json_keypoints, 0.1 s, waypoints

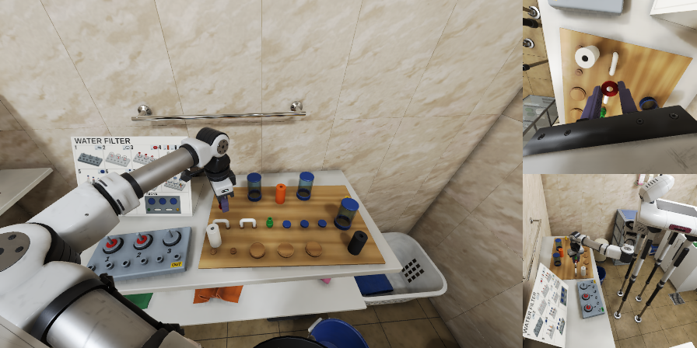R 616 292 957, 0 0 -100, 69 72 0, 29. Base. Head 20 39. Camera 250 30 1433, 73 27 -63, 34 -94 0
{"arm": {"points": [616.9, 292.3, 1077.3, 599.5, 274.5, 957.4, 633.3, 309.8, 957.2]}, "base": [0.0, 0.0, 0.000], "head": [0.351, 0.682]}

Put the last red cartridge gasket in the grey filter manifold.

{"arm": {"points": [591.9, 321.7, 1070.5, 576.1, 307.6, 950.7, 606.3, 335.2, 950.4]}, "base": [-0.2, 0.1, 0.000]}
